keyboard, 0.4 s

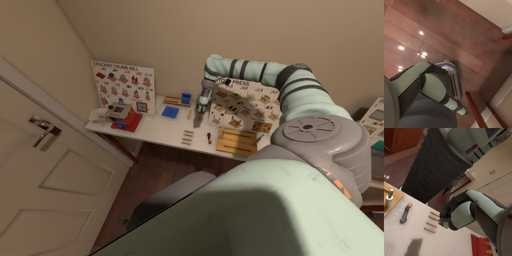R 58 493 420, 0 100 0, -46 0 -89, 17, tips 11 24 104, 19 53 105, 4 55 105. L -264 944 -21, 34 51 79, 25 -86 44, 81, tips 13 10 103, 18 -89 104, 3 -90 105. Base. Head -29 57. Camera 1563, 0 84 54, 100 0 0

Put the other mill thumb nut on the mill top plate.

R> a2 w1 x15 thumb 1 0 0 L> a1 w1 B 88 86 6.5
